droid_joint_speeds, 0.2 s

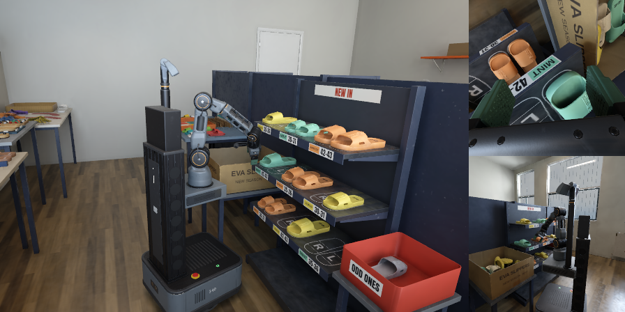R joints 36 -3 131 38 57 -32, 369 -104 866, 33 41 -85, 37 77 51, 92. Torso joints 327. Base. Camera -833 -1420 1375, 60 75 -27, 78 -62 3

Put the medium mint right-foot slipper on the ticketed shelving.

[-0.85, -0.11, 0.04, -0.21, 0.06, 0.02, 0.02, 0.000, 0.000, 0.000, 0.00]
